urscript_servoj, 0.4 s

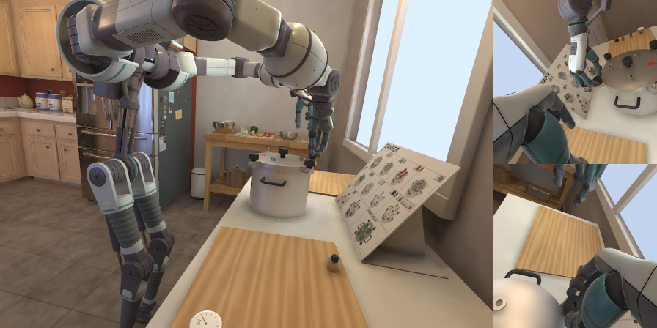R joints 105 28 -107 85 101 -51 -8, 730 8 1069, -10 -16 -98, 45 87 -19, 23, tips 19 35 153, 34 78 155, 9 78 154. L joints 116 59 -113 101 108 -45 -18, 691 253 1149, -1 0 -100, -62 78 0, 37, tips 21 -19 154, 21 -97 155, 9 -55 93. Torso joints 561. Base. Camera 646 -895 1213, -18 96 -24, 98 20 8
servoj([1.8267, 0.4849, -1.8652, 1.4910, 1.7648, -0.8823, -0.1446]) # right
rq_move(206) # right
set_thumb([0.019, 0.035, 0.153]) # right
set_index([0.034, 0.078, 0.155]) # right
set_middle([0.009, 0.078, 0.154]) # right
servoj([2.0251, 1.0323, -1.9764, 1.7567, 1.8903, -0.7798, -0.3076]) # left
rq_move(177) # left
set_thumb([0.021, -0.019, 0.154]) # left
set_index([0.021, -0.097, 0.155]) # left
set_middle([0.009, -0.055, 0.093]) # left
set_torso([0.561])
set_base([0.000, 0.000, 0.0000])

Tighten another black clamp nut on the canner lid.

servoj([1.9038, 0.4752, -1.9706, 1.6105, 1.4234, -0.8792, 0.7097]) # right
rq_move(238) # right
set_thumb([0.024, 0.054, 0.148]) # right
set_index([0.032, 0.068, 0.152]) # right
set_middle([0.009, 0.070, 0.151]) # right
servoj([2.0238, 1.0310, -1.9769, 1.7554, 1.8905, -0.7795, -0.3080]) # left
set_index([0.021, -0.096, 0.155]) # left
set_middle([0.009, -0.054, 0.093]) # left
